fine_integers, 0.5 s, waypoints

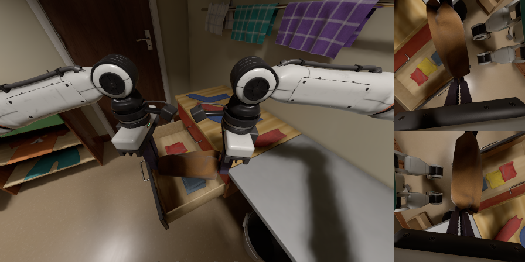R 367 -78 857, 0 4 -100, 100 -9 0, 5. L 384 127 856, -1 -4 -100, -100 9 0, 5. Base. Head 0 42. Camera 154 0 1197, 74 0 -67, 0 -100 0
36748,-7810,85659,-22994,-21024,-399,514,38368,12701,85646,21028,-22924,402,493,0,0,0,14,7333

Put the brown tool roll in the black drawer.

36740,-7813,85707,-22976,-21039,-412,431,38362,12695,85689,21020,-22914,389,0,0,0,242,43,7340
